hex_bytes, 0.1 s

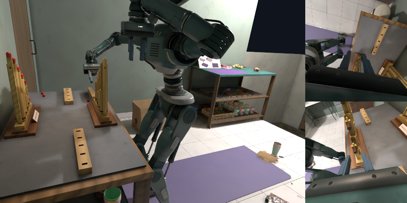R -319 296 1139, 33 57 -75, -92 1 -40, 33. L -53 91 737, 0 100 0, -91 0 -42, 31. Base. Camera 456, 3 33 94, 100 -8 0

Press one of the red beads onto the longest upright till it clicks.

7D680F7EE7B77A5882AE4800800800800800800B6E800800800
